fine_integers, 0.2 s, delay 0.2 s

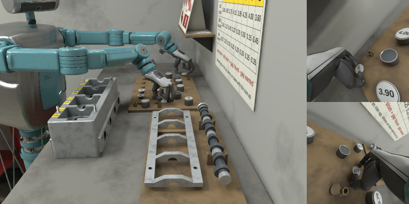R 688 -92 15, 3 -1 -100, 87 -50 3, 15, tips 17 26 107, 17 66 108, 6 45 63. L 759 288 23, 4 0 -100, -100 5 -4, 14, tips 17 -26 107, 17 -66 108, 6 -44 63. Base. Camera 803 -1099 430, -15 92 -38, 99 14 -4
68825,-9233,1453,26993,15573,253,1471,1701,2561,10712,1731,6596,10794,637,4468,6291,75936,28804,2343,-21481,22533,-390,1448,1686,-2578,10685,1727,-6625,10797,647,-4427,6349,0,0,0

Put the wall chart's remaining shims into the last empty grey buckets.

72214,-6169,4665,24878,18800,257,0,1694,2932,10513,1850,5946,10513,637,4486,6251,72874,23814,5435,-21536,22590,-319,0,1687,-3085,10436,1836,-5868,10485,647,-4503,6297,-5,3,-2
